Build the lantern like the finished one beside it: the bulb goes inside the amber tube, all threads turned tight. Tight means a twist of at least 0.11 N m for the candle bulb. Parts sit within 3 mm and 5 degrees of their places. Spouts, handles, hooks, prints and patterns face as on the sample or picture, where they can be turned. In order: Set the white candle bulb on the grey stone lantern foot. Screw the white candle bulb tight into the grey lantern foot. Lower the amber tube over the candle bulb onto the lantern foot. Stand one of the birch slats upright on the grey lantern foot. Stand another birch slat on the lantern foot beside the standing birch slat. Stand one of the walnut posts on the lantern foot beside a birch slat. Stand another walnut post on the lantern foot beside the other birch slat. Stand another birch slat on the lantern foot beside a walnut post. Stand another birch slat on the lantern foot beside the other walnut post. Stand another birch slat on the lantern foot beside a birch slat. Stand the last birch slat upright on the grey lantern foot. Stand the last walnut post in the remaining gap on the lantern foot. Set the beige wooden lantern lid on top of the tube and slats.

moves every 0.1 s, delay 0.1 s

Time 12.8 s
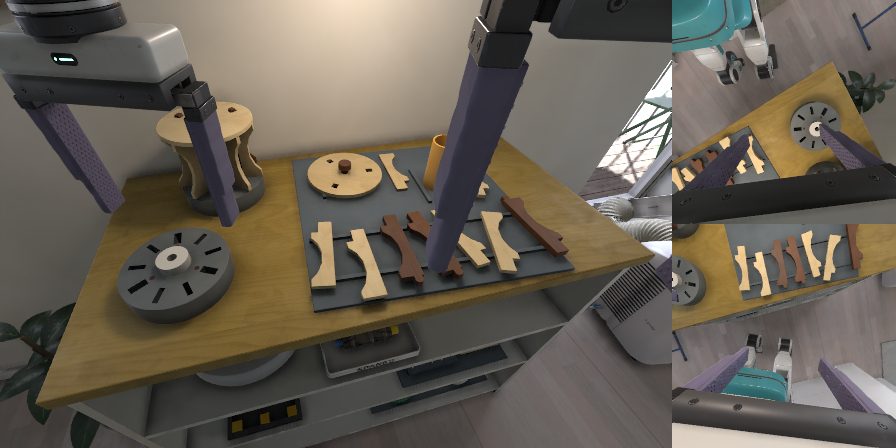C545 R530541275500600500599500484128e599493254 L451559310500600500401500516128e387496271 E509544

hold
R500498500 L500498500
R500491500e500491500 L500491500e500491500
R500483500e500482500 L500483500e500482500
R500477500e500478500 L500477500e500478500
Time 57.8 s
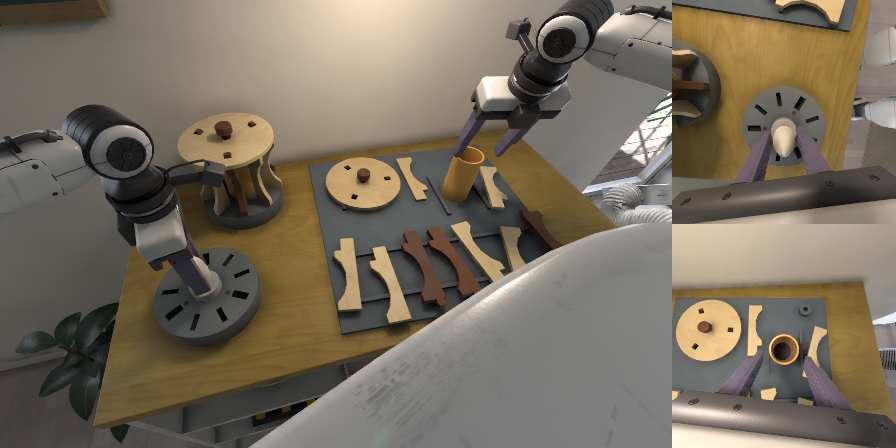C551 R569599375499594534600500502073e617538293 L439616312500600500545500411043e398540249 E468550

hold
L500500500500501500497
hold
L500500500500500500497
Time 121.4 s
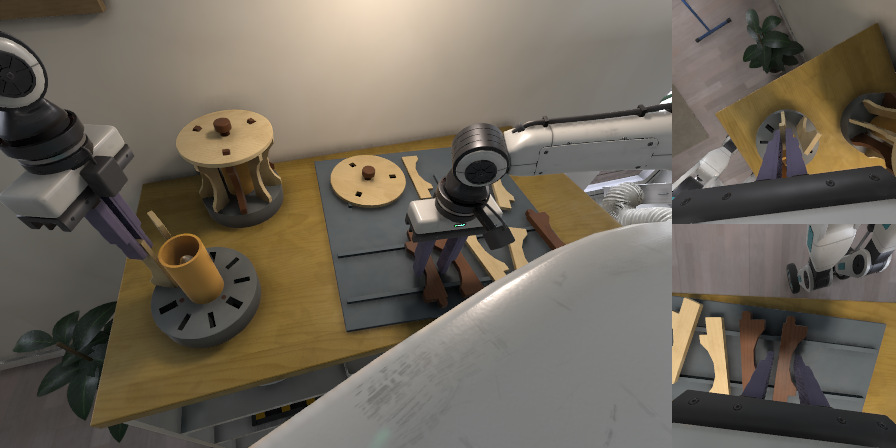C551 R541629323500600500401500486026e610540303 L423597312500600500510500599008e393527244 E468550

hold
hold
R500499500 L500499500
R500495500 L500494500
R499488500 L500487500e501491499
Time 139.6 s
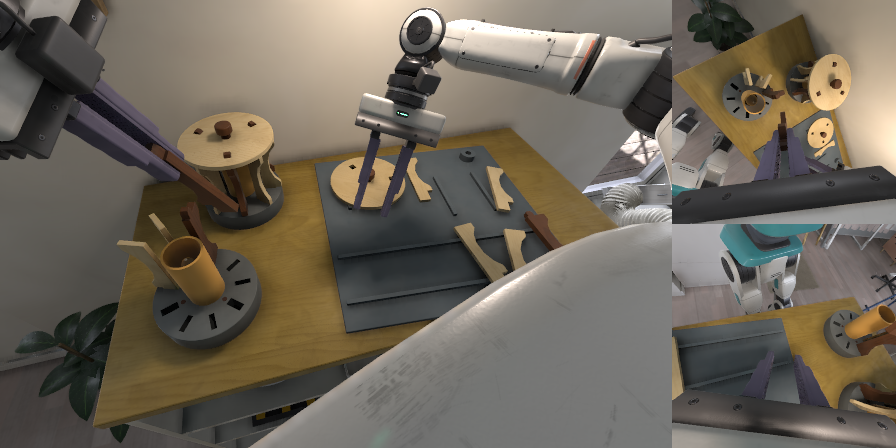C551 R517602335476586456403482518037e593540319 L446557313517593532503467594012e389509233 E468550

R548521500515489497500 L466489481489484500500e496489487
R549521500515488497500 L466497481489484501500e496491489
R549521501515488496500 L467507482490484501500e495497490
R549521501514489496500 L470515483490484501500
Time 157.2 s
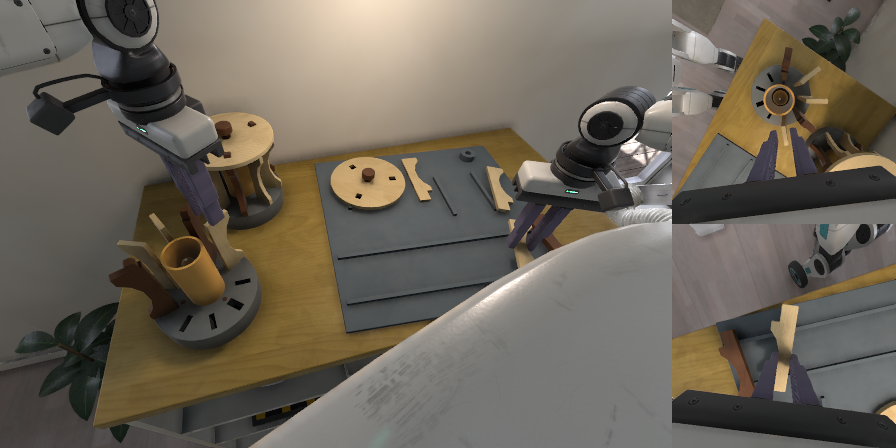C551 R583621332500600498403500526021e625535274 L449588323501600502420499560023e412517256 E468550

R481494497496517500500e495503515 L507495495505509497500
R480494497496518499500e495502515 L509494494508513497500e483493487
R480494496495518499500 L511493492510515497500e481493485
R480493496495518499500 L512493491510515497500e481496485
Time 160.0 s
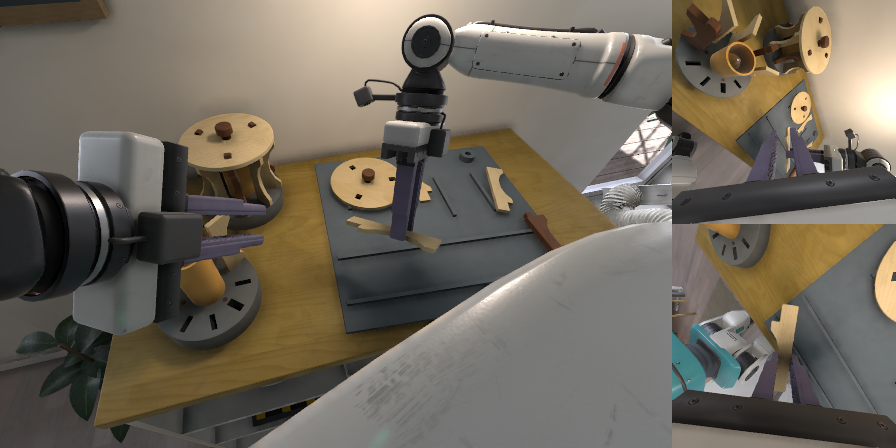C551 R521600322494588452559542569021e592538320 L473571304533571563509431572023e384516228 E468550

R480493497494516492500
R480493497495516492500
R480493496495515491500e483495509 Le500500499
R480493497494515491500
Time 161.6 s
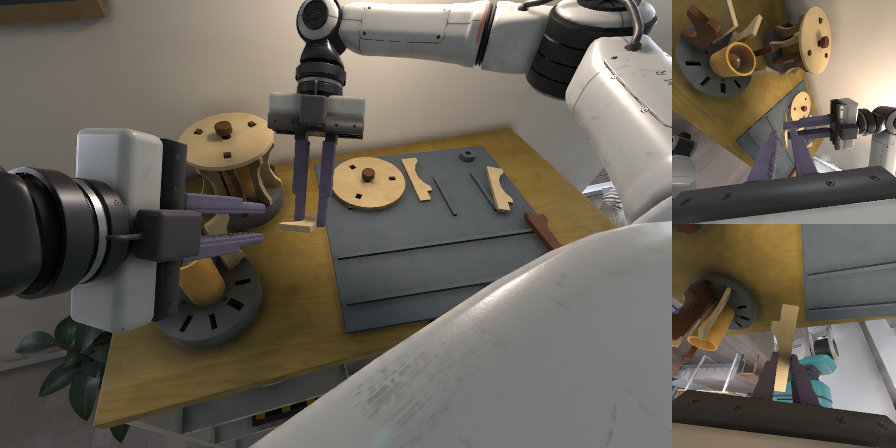C551 R485587316491571430598494482021e559533331 L473571304533571563509431572023e384515228 E468550

R485494498496510491500
R489496498497506494500
R493498499498504497500
R497499500
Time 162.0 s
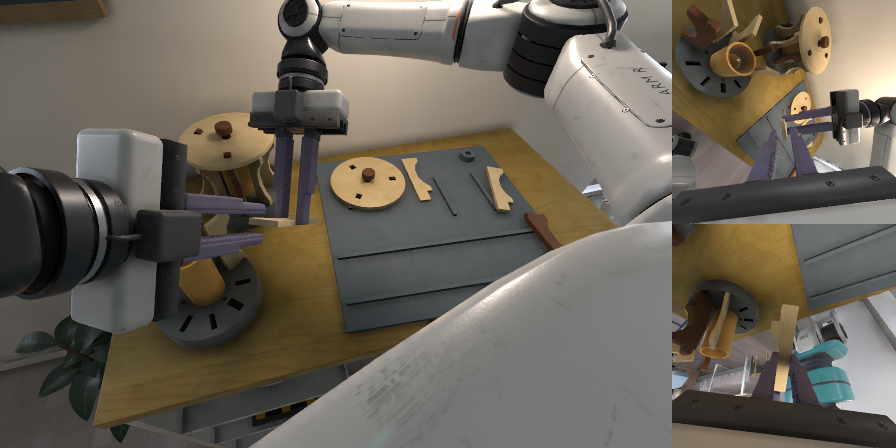C551 R480585316491568428594483472021e554533332 L473571304533571563509431572023e384515228 E468550

hold
R500500500500500500500
R500500500
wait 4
R500500499
hold
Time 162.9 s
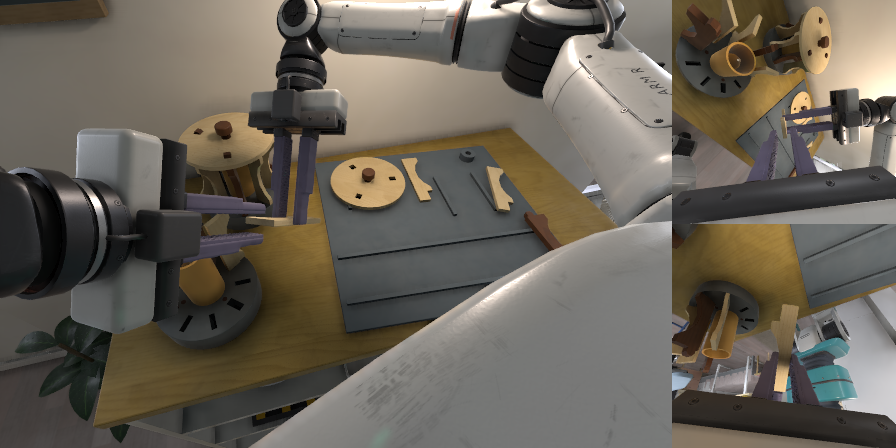C551 R480585315491568427594483471021e554533332 L473571304533571563509431572023e384515228 E468550

hold
hold
L501502502
L502504504
L504508507
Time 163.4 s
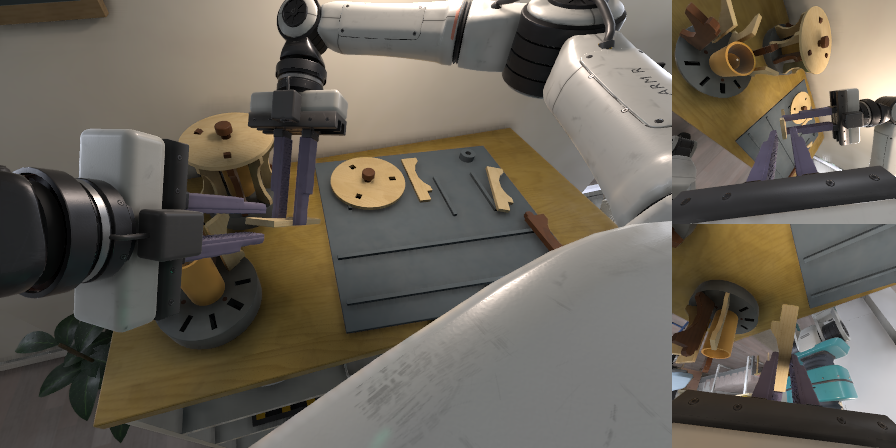C551 R480585315490568427594483471021e554533332 L473572305533571563509431572023e384516229 E468550

L506511510500499501500
L507512512
L506512511
L504509508
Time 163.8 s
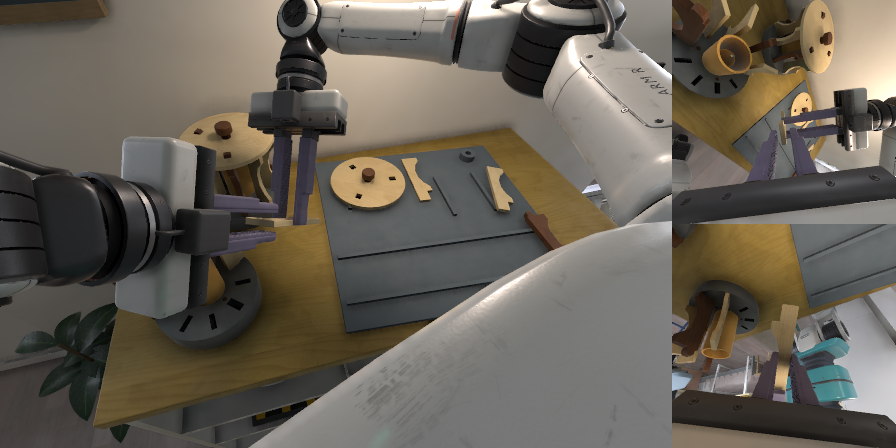C551 R480585315490568427594483471021e554533331 L476577309531571563509432572023e387518235 E468550

L502506505
hold
hold
hold
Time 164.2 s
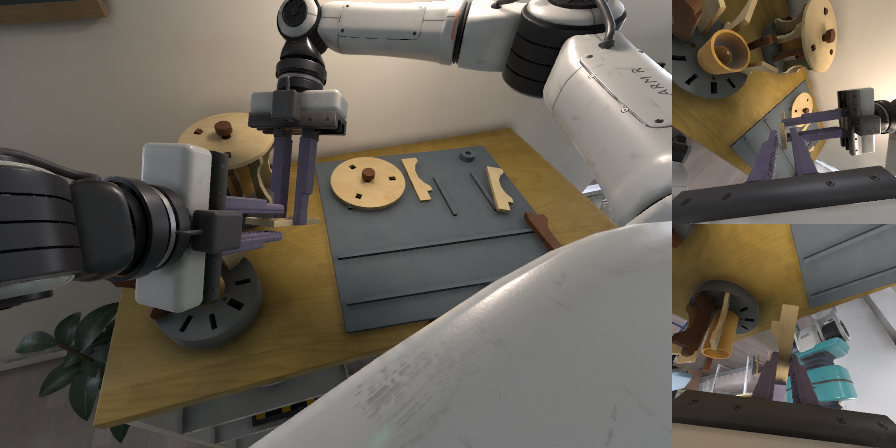C551 R480585315490568427594483471021e554533332 L477578311532571563509432572023e388520237 E468550

L500500500500500500477
hold
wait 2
L500499500
hold
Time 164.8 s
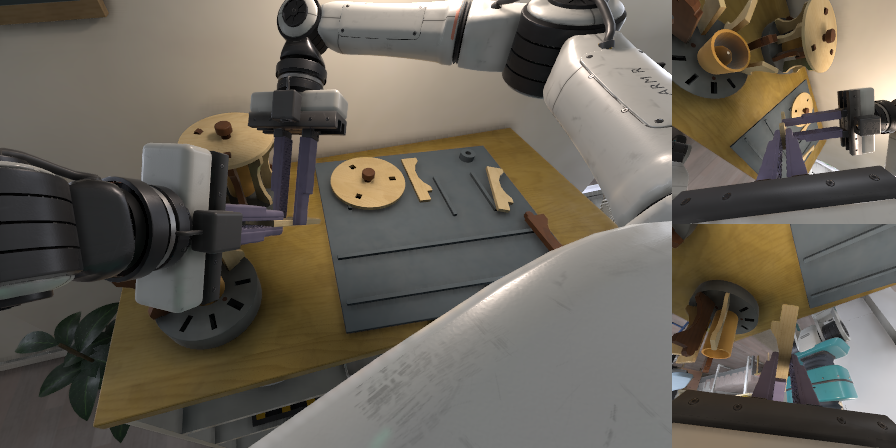C551 R480585315490568427594483471021e554533332 L477579311531571563509432572007e388520237 E468550

R500500500500500499516
hold
R500500500500500500500
hold
hold
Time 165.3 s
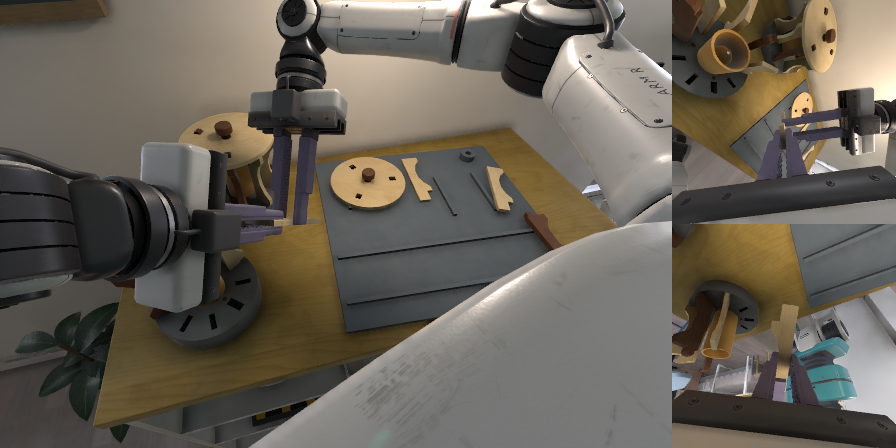C551 R480585315491568427594483472036e554533332 L477578311532571563509432572007e388519236 E468550

hold
R500498502
R501495506
R505495513501499500500 L499500500
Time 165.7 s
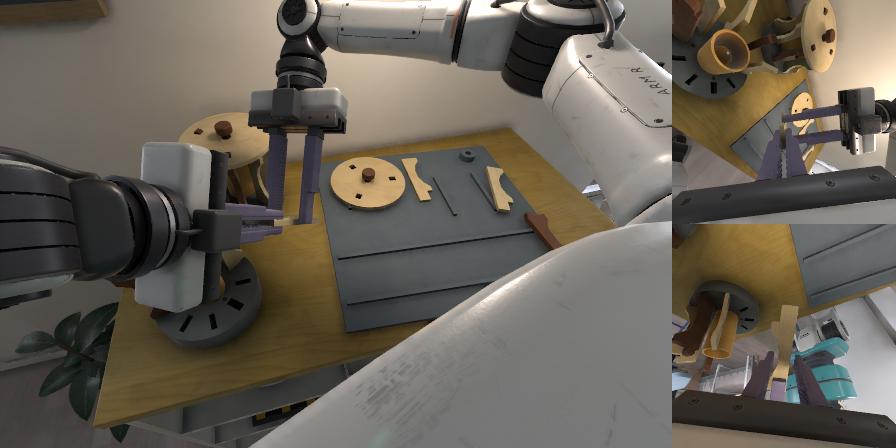C551 R480584317491568427594482471037e553533332 L477578311531571563509432572007e388519237 E468550

R511497520504498501500 L498501499499499499500
R517504526506497502500 L495501497496496498500
R523513530509497502500e511496499 L492502495493493496500
R528520533511496503500e515497499 L488502495491491495500
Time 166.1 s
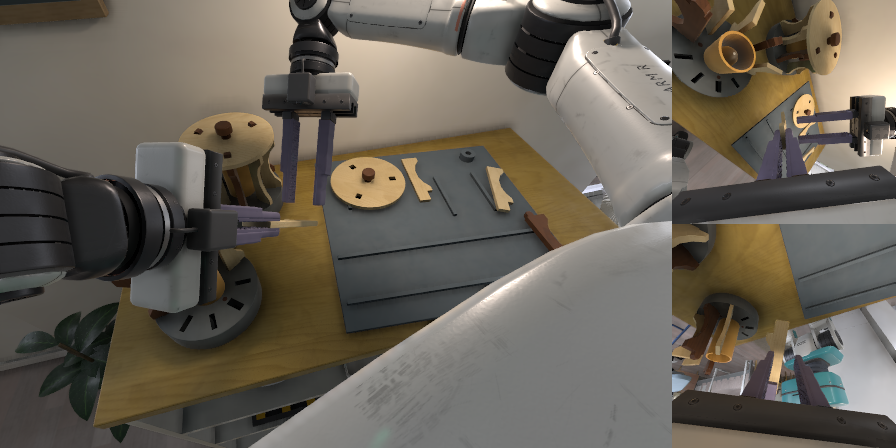C551 R487586327492574433596487474037e556531331 L474579310530574561503436577007e387519235 E468550

R531522535512494503500 L485503493489489495500
R532523537512494503500 L484503492488488495500
R532523537512494502500 L484503492488487495500
R532523537513494502500 L484503492488487496500
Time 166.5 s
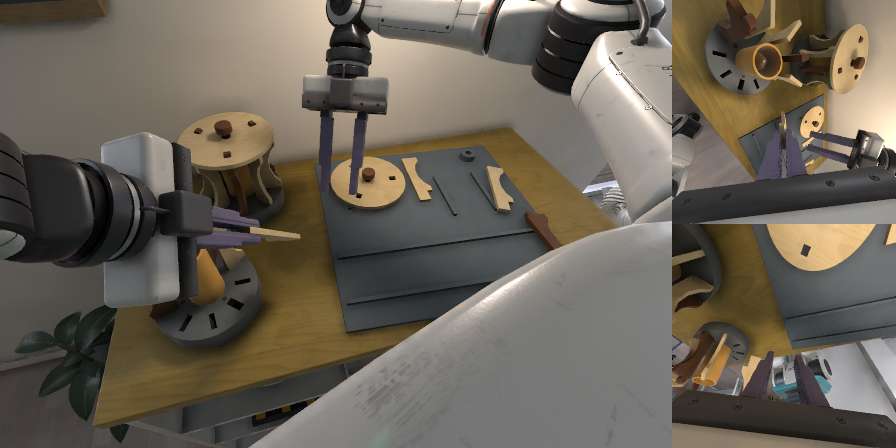C551 R501595343493584447598496481037e563532331 L468580306526581552483451585007e386518233 E468550

R531523537513493502500e513501498 L484503492489487496500
R532522537512493501500e510499498 L484503492489486496500
R531521538512493501500 L484503491489486497500e499494496
R532522538513493501500 L484503492489486497500e500493497
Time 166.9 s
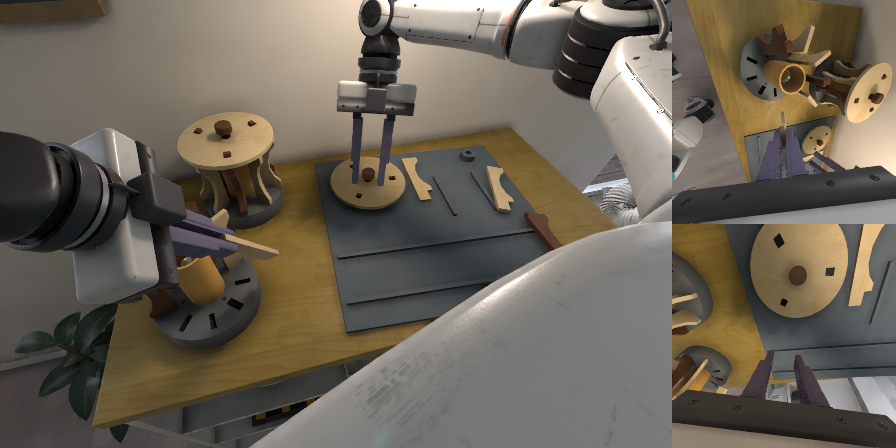C551 R516605360495593463600501491037e568533329 L461581302521588542463467587007e385517231 E468550

R532522537513493501500 L484503492489485498500
R532522537512493501500 L483503491489485498500
R531521538512493500500 L483503492490485498500
R531521538513493499500 L484503492490485499500
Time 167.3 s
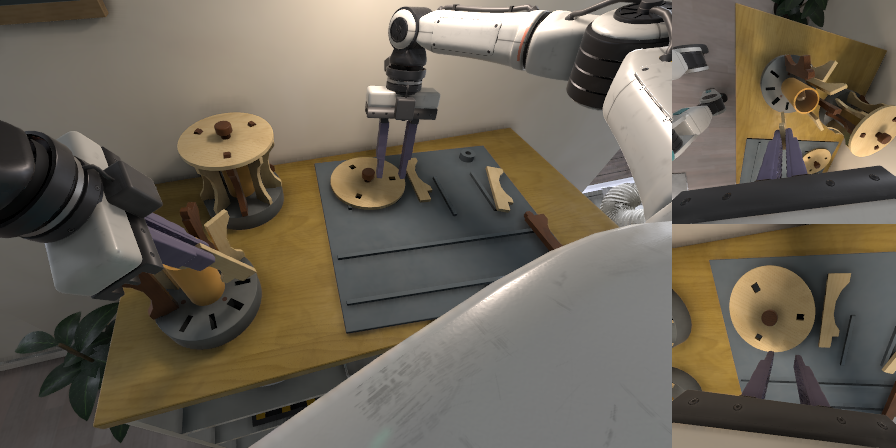C551 R530615376497598480600503502037e572536328 L453583299516593532442483580007e384516229 E468550

R531521537513493499500 L484502492490485500500
R529520534511494500500 L484502491491485500500
R525516529509495500500 L484503491491485500500
R518511522507496499500 L484503491491484500500
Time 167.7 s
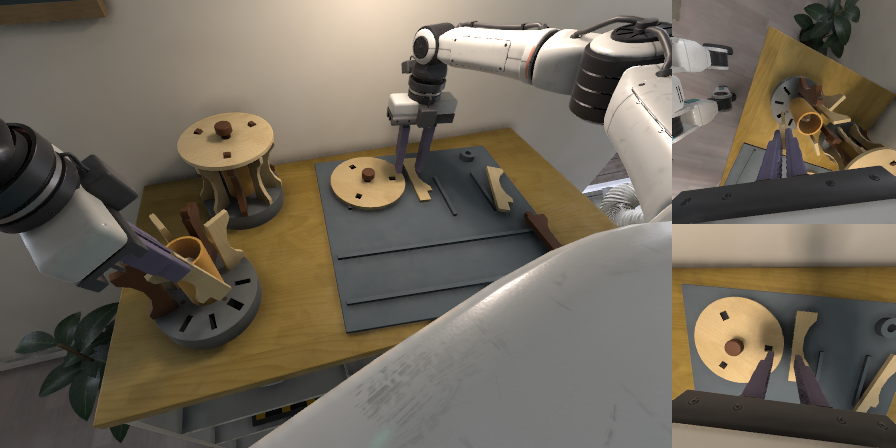C551 R543624391499600495599502512037e574540328 L446584295510597521425494566007e384515229 E468550

R510507514505497499500 L484502492491484501500
R504504507 L483502492491484502500e503494501
R502501502 L484502491491484502500e504492501
R500500500501500500500 L485503494492485502500
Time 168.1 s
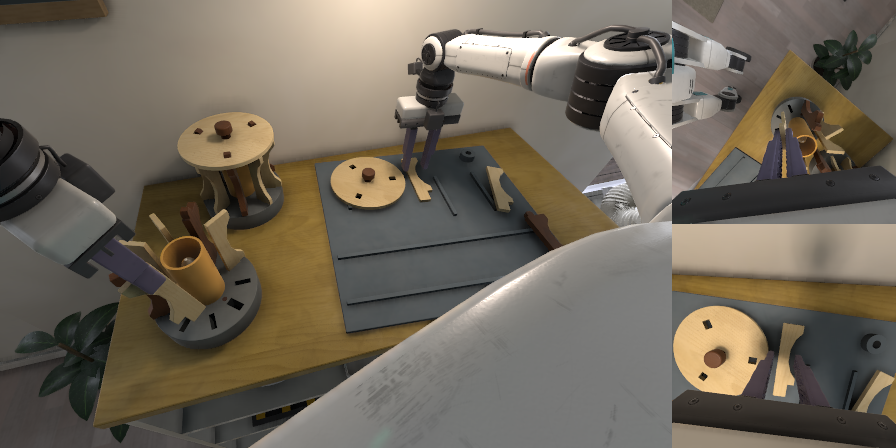C551 R546626395500600500599500515037e574541328 L439585291505599509411500545007e385512229 E468550

L487505497493486503500
L491508503494488503500
L495511510496492502500
L498510512498495501500
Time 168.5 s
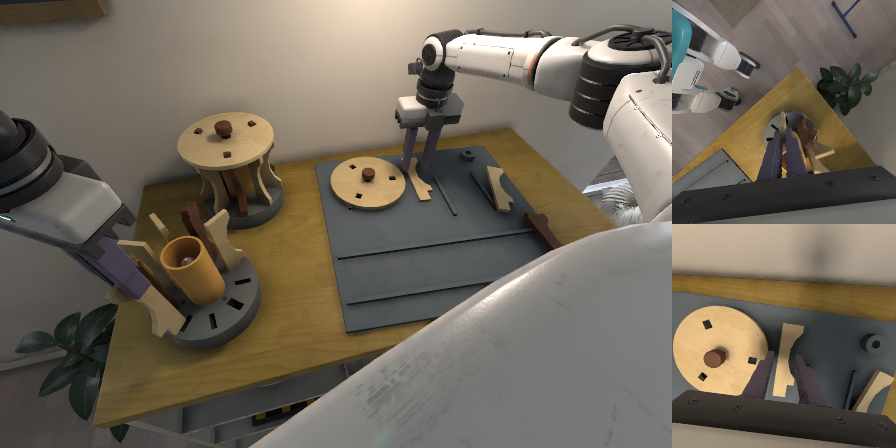C551 R546626395500600501599500515037e575541328 L435588292500600500404500529007e388513233 E468550

L501508510
L502504506
L501501503
L500500501
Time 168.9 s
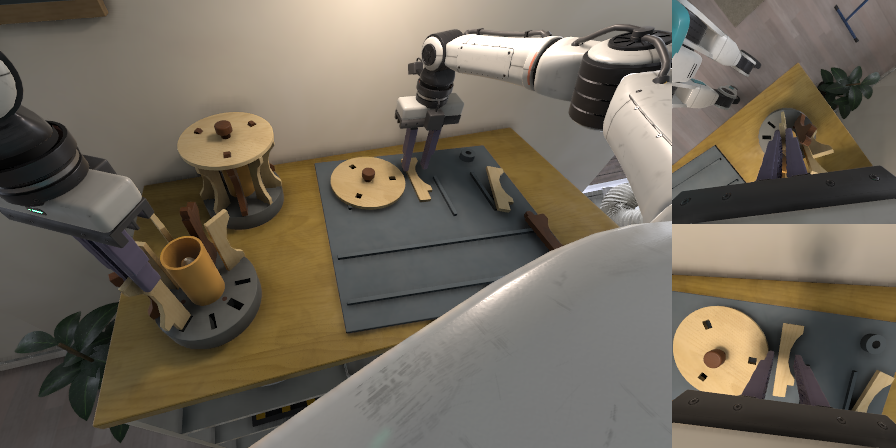C551 R546626395500600501599500515037e575541328 L435590295500600500404500527007e390514236 E468550

hold
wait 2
R500501500 L500501499
R500502500 L500503499
R500503500 L500506500
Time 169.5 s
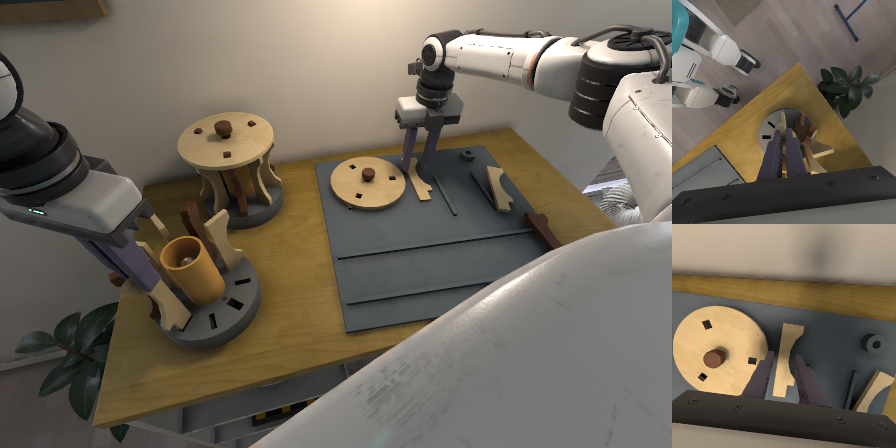C551 R546626395500600501599500515037e575541328 L435591295500600500404500527007e390514236 E468550

R500504500 L500508500
R500506500 L500510500
R500507500499500500500 L500510500
R500507500 L500510500
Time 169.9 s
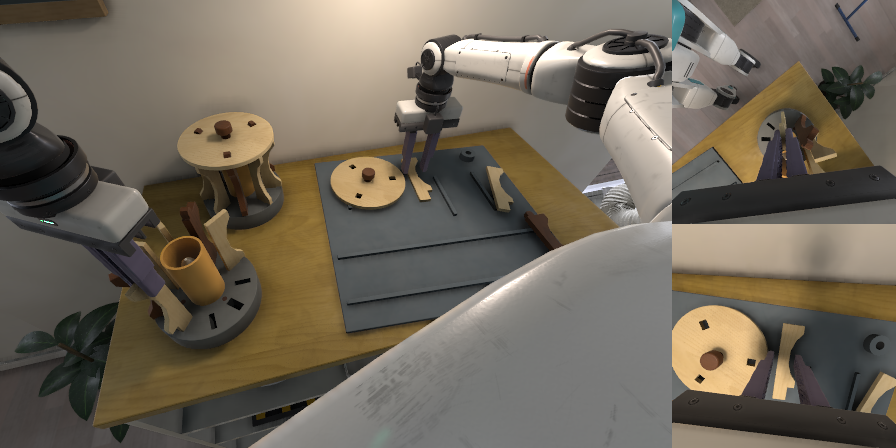C551 R546628395500600500599500515037e573543328 L435595295500600500404500527007e389516237 E468550

R500508500e497500500 L500510500
R500508500 L500510500
R500507500 L500510500
R500506500 L500510500
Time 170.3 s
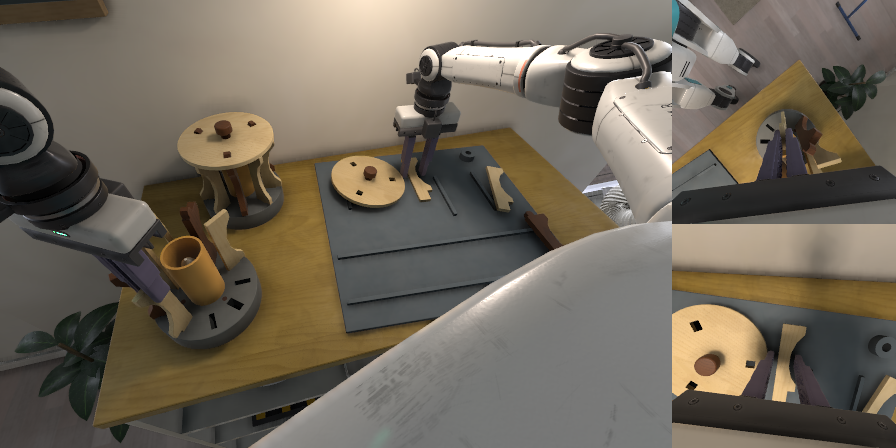C551 R546631395500600500599500515037e572543329 L435599295500600500404500527007e389518237 E468550

R500507500 L500510500
R500507500500500499500 L500511501
hold
hold
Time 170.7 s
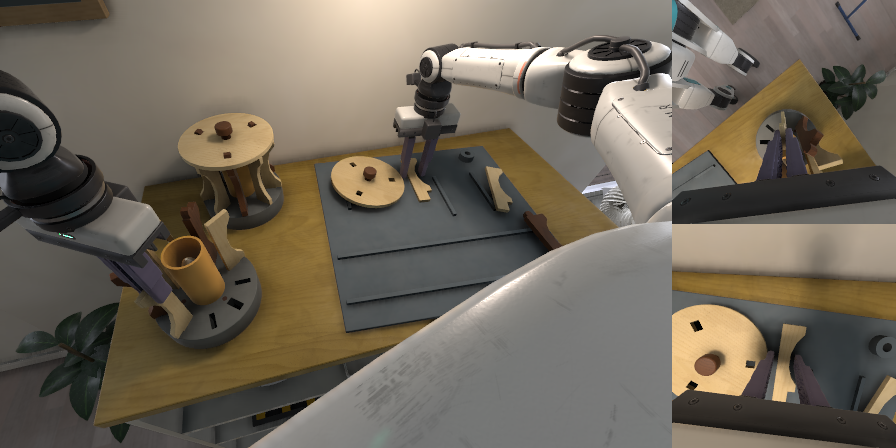C551 R545631396499600500599501515037e572543329 L435599296500600500404500527007e389519238 E468550

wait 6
R500505500
R500503500
R500499500
R500494500
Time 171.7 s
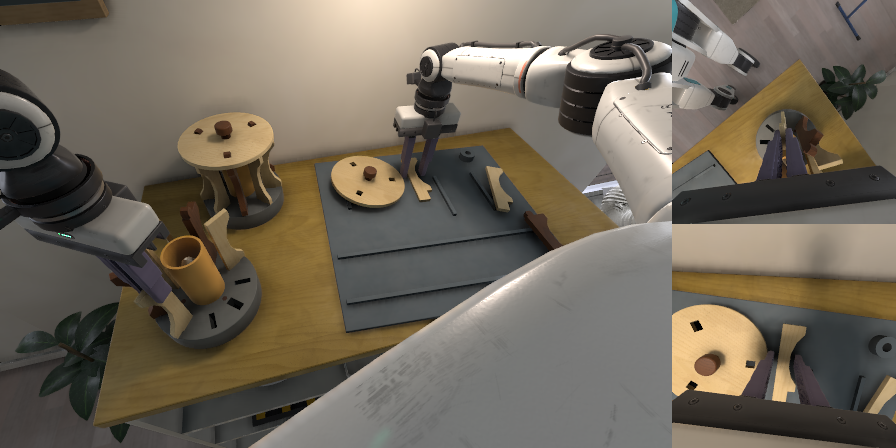C551 R545631395500600500599500515037e572543329 L435599296500600500404500527007e389519238 E468550

R500493501
R500495501
hold
hold
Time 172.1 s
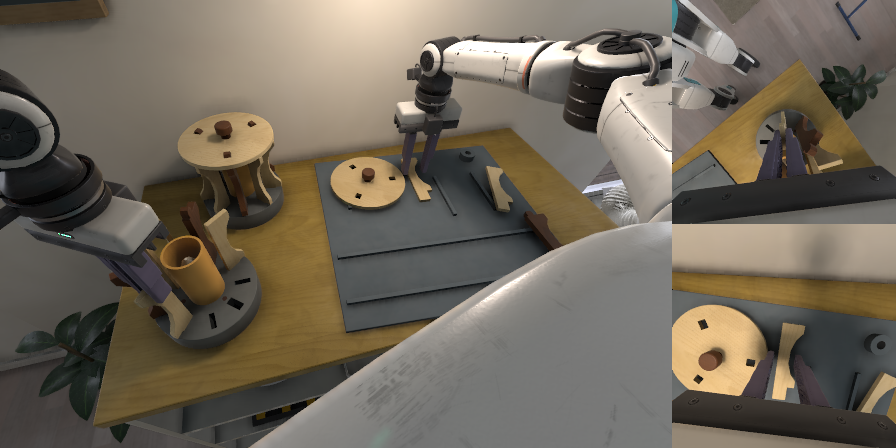C551 R546628395500600500599500515037e573542328 L435599296500600500404500527007e389519238 E468550

R499501501500500500491
hold
hold
hold
hold
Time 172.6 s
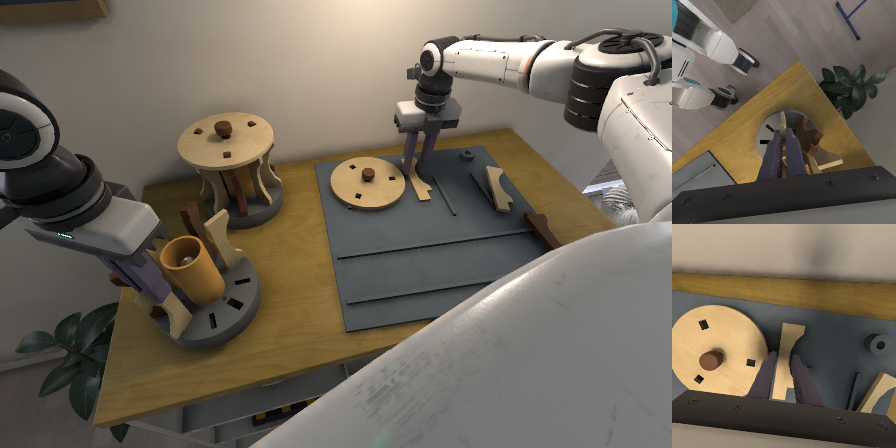C551 R545628395500600500599500515028e573542328 L435599296500600500404500527007e389519238 E468550

R499503501
R499505501
R499508501
R500510501
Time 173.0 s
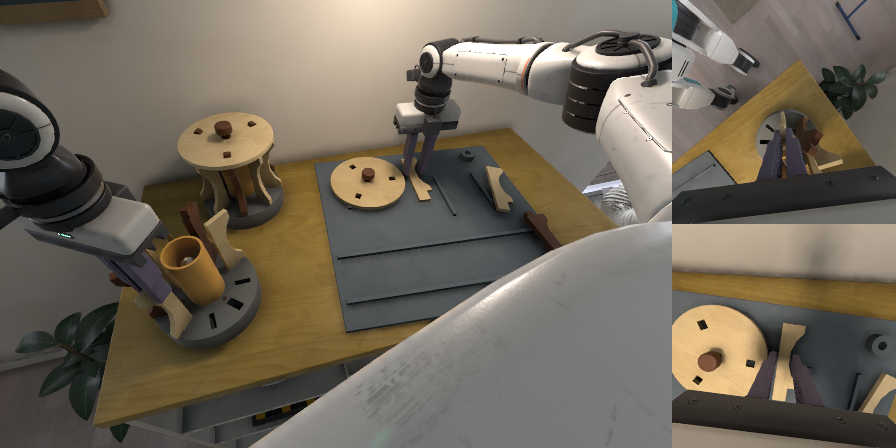C551 R545630395500600500599500515028e573543329 L435599296500600500404500527007e389519238 E468550

R500510501
R499507501
hold
hold
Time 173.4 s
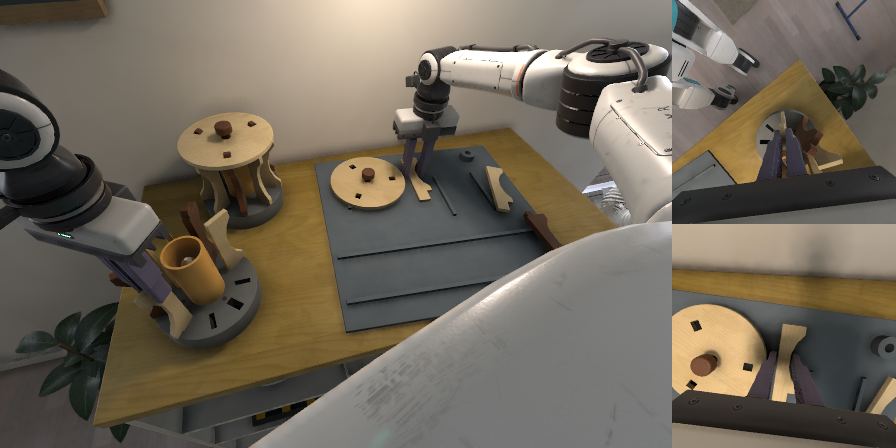C551 R545632395500600500599500515028e572544329 L435599296500600500404500527007e389519238 E468550

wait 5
R499502501
hold
R499502501
hold
hold
R500501501 L499506500
R500501501500500500472 L499503500500500500516e500497499
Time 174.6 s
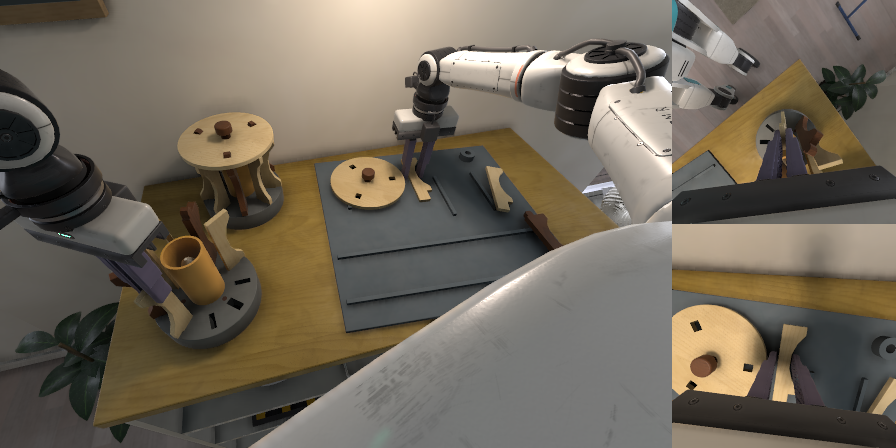C551 R545633396500600500599500515028e572544329 L435599296500600500404500527007e389519238 E468550

L500502500
hold
L500501500
R500499500 L500498500
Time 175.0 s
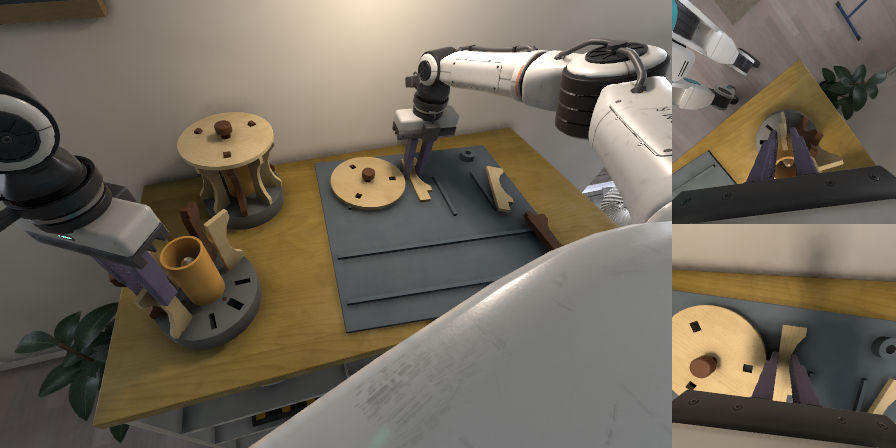C551 R546633395500600500599500515021e572544328 L435600295500600500404500527023e389518237 E468550

R500495500 L500493500
R500489500 L500487500
R498481498500499501500 L501477502500500499500
R495477496500497502500 L502469504500500498500
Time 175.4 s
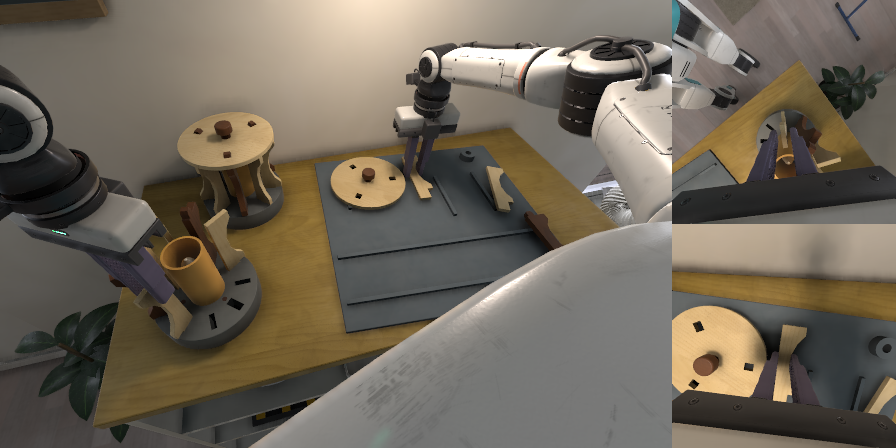C551 R545629395500600500599500515020e574542328 L435595295500600500404500527023e389516236 E468550

R490480493501493503500 L507470511501500495500
R484485489502489505500 L514476520503499491500
R479488486504486508500e523491491 L521483530504499487500e506504509
R477488483505485509500 L525488537505499484500e508508513
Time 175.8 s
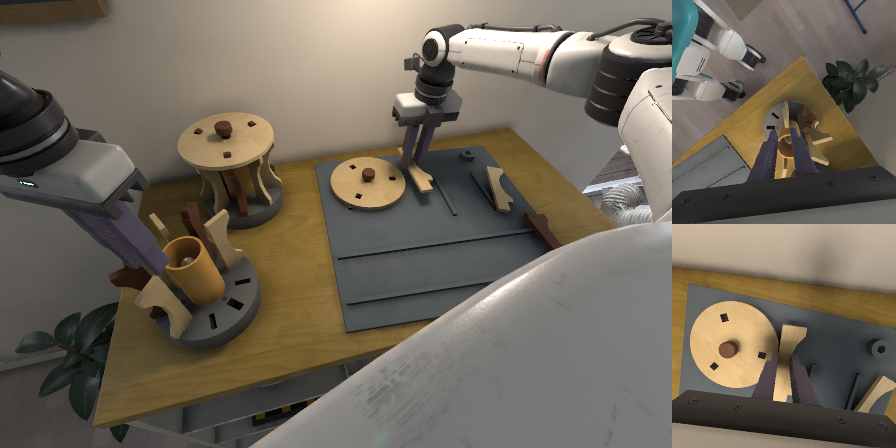C551 R540621392493600503596506528020e582538325 L440583302510599503404509526023e391514238 E468550

R475487482505484509500 L527490541505499482500
R475486482505484508500 L528490542506499482500
R475486482506484508500 L528490542506499482500
R475486482507484508500 L528488542506499482500
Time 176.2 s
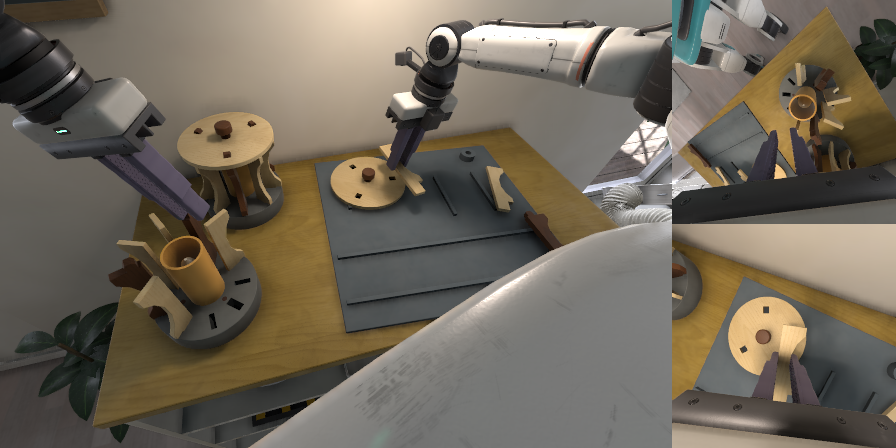C551 R529615384479597509585513551020e591536320 L452578320536593510409532527023e396522246 E468550

R475486482508484508500 L528488542506498481500e517518519
R475486482508485508500 L526489540506498482500
R476486482508485507500 L522490534505499485500
R476486482509485507500 L518492527504499488500
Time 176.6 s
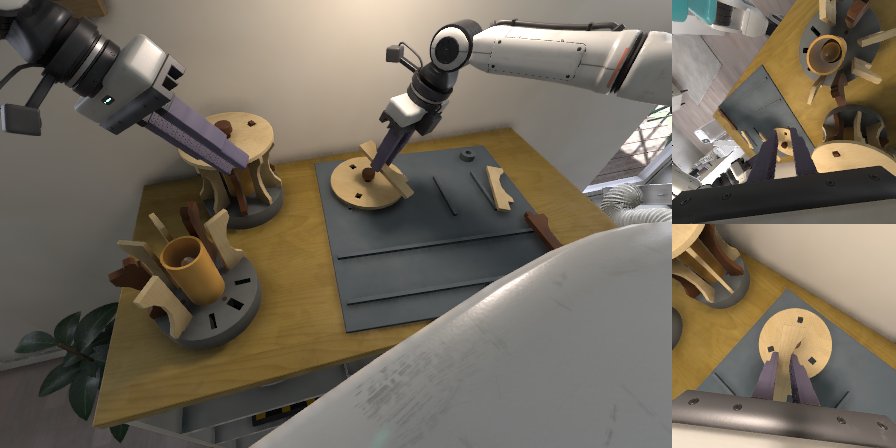C551 R518608376466593514569514571020e597536316 L463573338560578518421554529023e405530255 E468550

R476486483510485507500 L512494518503499492500
R476486482510486507500 L506497510502499496500
R475485482511486506500
R475485482512486506500
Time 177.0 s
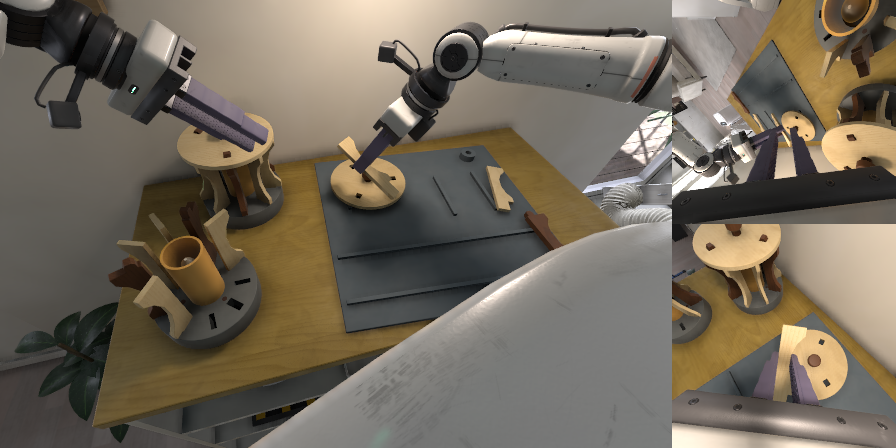C551 R507602368453586519550508586020e601537313 L468571344567571520427561530023e409532257 E468550

R476485482512486506500
R476485482512487506500 L500500500500500500500
R476485482512487506500
R476485482513488506500e503498499
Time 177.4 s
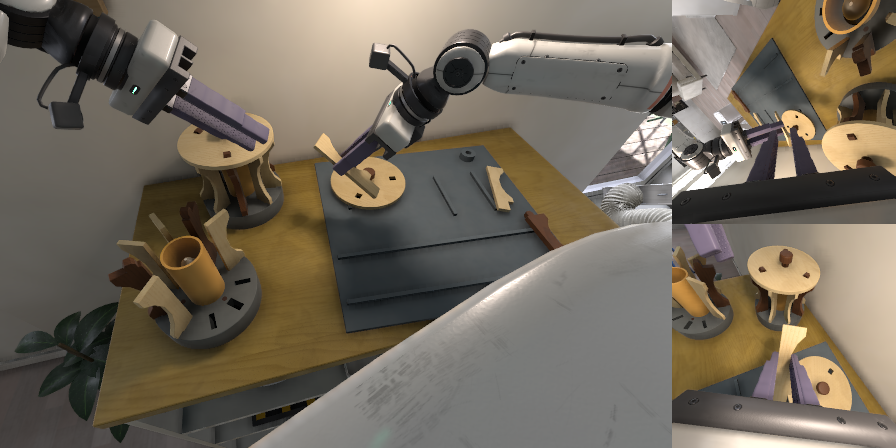C551 R496595360441577524531493595020e603537311 L468571344567571521427561530023e409532257 E468550

R476485482514488505500e501498499
R477485482514488505500e500500500
R479486484513490505500e499501501
R482488487511492504500e498500501
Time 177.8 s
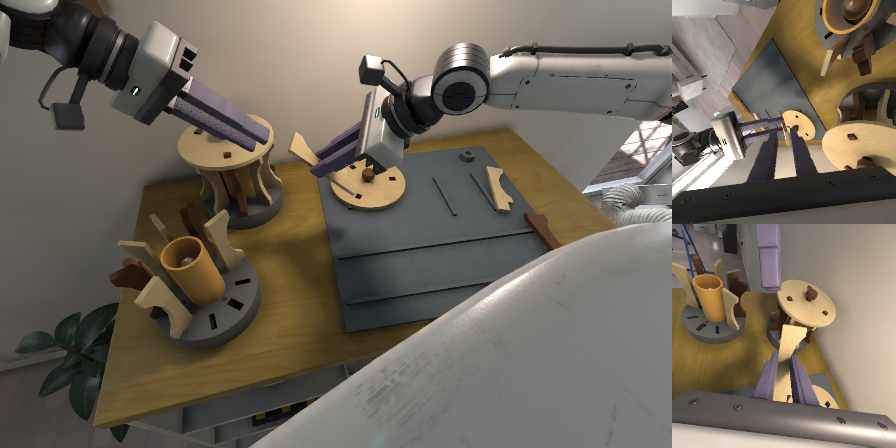C551 R486589352431567528514475596020e604537310 L468571344567571521427561530023e409532257 E468550

R487492490508494503500e498500502
R492495494505497502500
R496498497
R499500499500499500500
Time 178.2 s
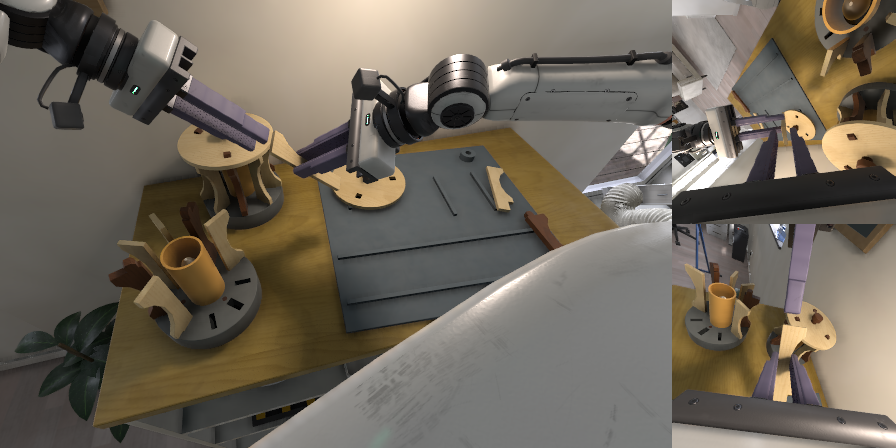C551 R481585348426561530509465593020e603537311 L468571344567571521427561530023e409532257 E468550

hold
hold
hold
hold
hold
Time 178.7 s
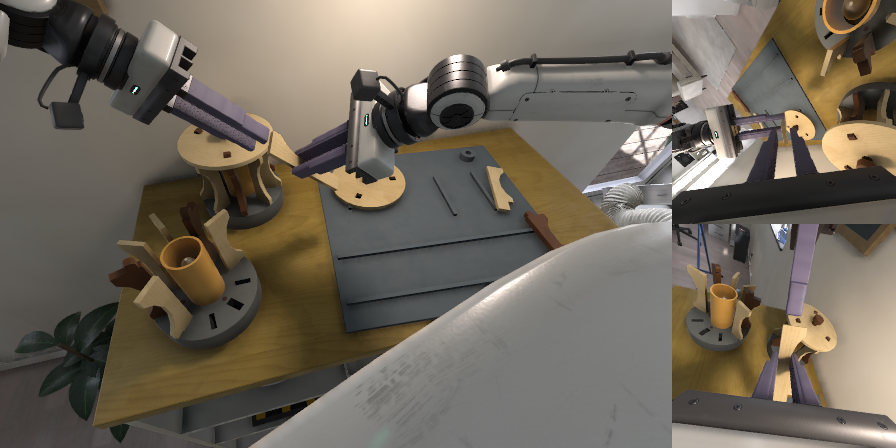C551 R481585348426561529508465593020e603537311 L468571344567571521427561530023e409532257 E468550

R501499500
hold
R500499499
hold
hold
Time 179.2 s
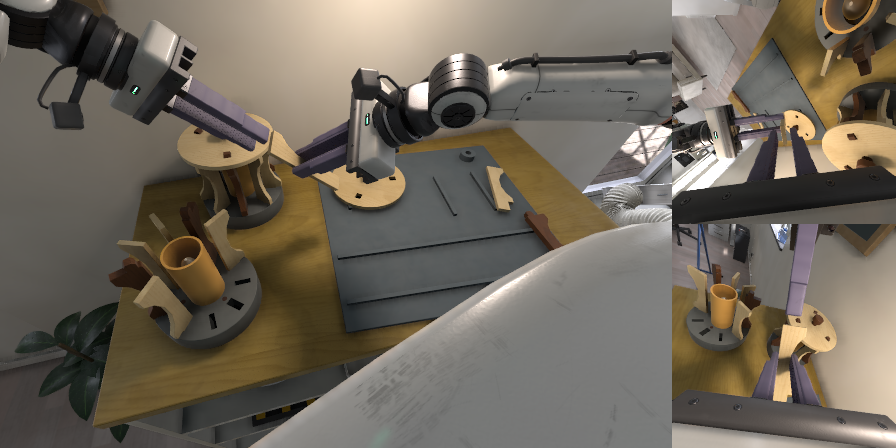C551 R481585348426561529508465593020e603537311 L468571344567571521427561530023e409532257 E468550

L502502501
L504504501
L508508502
L511511503
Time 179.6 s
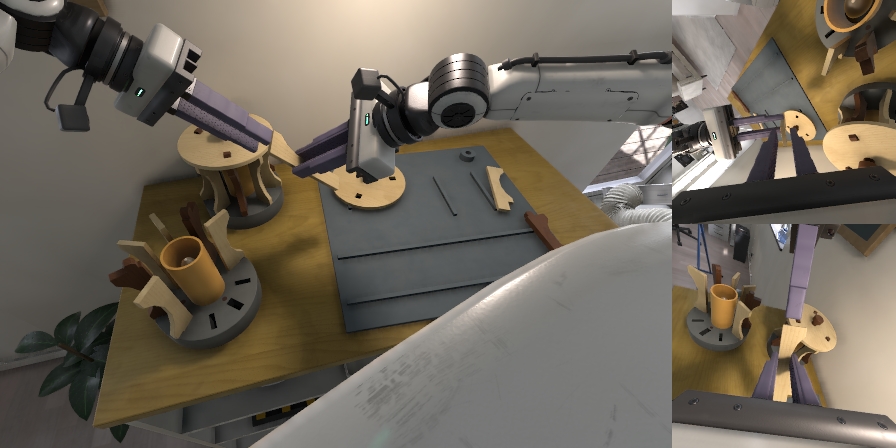C551 R481585348426561529508465593020e603537311 L470573345567571521427561530023e410533258 E468550

L513513503
L512512503
L509509503
L505506502
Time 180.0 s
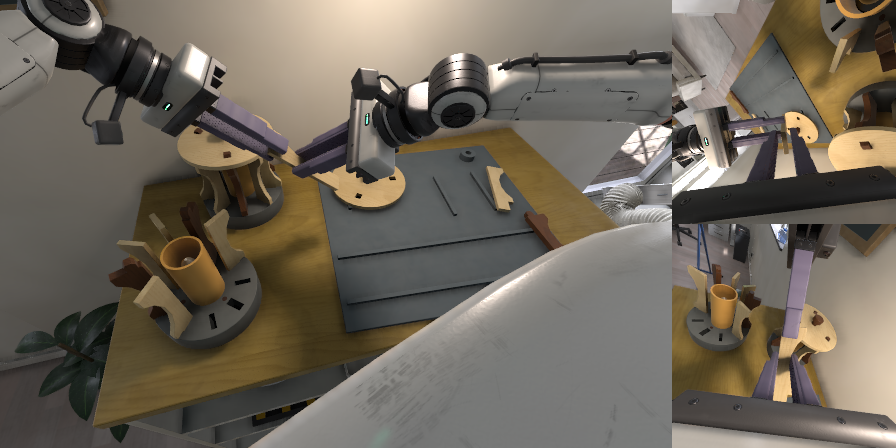C551 R481585348426561529508465593020e603537311 L475577346567571521427561530023e413536259 E468550

hold
hold
L500500500500499500477
hold
